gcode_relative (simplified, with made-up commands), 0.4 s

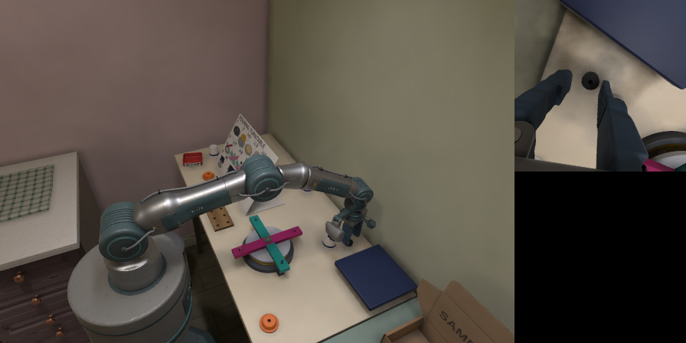R 773 110 40, 0 0 -100, -87 -49 0, 46. Base. Camera 296 -671 1022, 13 78 -61, 99 -16 0

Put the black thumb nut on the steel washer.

G91 G1 X0.2 Y-1.3 Z-14.3
